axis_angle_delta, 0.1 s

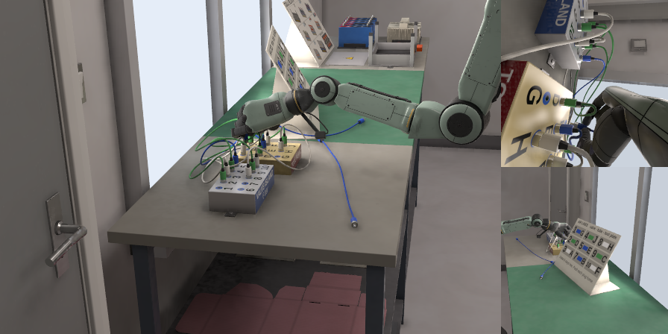R 737 -138 80, 63 -54 -56, 70 70 11, 0, tips 21 43 129, 25 69 132, 8 54 76, -14 52 67. Base. Camera 274 1637 673, 23 -91 -35, -97 -23 -4

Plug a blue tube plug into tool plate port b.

position: -0.1 0.0 -0.7; rotation: 0.53 -0.85 0.01 0.6; gripper: 0.0; thumb: 0.2 0.9 -0.4; index: 0.2 -1.1 -0.6; middle: 0.0 0.0 0.0; ring: 0.0 0.0 0.1
base: 0.0 0.0 0.0
